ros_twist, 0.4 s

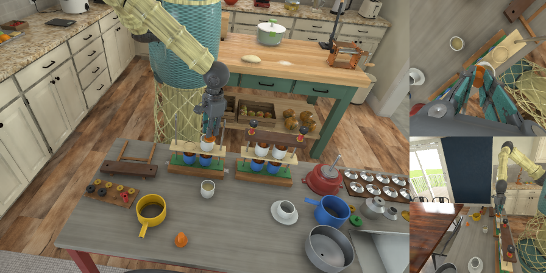R 658 5 1086, 1 1 -100, -97 -25 -1, 18. Camera 1343 -193 1674, -73 19 -66, 19 98 7

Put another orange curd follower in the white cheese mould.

twist: {linear: {x: -0.041, y: -0.007, z: -0.005}, angular: {x: 0.00, y: 0.02, z: -0.02}}
gripper: {position: 0.014}
